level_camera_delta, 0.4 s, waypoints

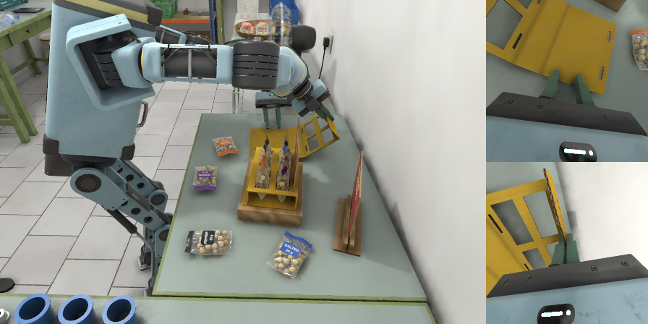R 275 503 904, 71 71 -3, 71 -71 -3, 2. L 106 587 1003, 6 70 -71, -100 0 -9, 30. Base. Camera 605, 0 60 80, 100 1 0

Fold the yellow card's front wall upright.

R477460500501500536498 L500511501502500501501 B500500500
